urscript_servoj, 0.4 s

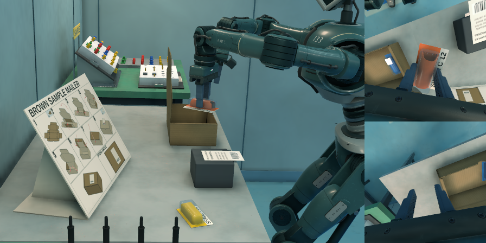R joints 95 46 -87 110 88 -91 62, 455 -177 974, 14 0 -99, -3 100 -1, 40. L joints 106 46 -101 98 101 -89 30, 477 218 983, 0 0 -100, 36 93 0, 35. Torso joints 357. Base. Camera 366 1764 1398, 11 -95 -30, -99 -12 4
servoj([1.6590, 0.8018, -1.5243, 1.9202, 1.5413, -1.5934, 1.0832]) # right
rq_move(163) # right
servoj([1.8477, 0.8015, -1.7610, 1.7083, 1.7613, -1.5577, 0.5197]) # left
rq_move(173) # left
set_torso([0.357])
set_base([0.000, 0.000, 0.0000])

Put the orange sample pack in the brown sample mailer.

servoj([1.6592, 0.8031, -1.5239, 1.9208, 1.5416, -1.5929, 1.0827]) # right
servoj([1.8090, 0.5285, -1.7624, 1.5978, 1.7844, -1.5004, 0.9365]) # left
rq_move(176) # left
set_base([0.000, 0.000, 0.0001])
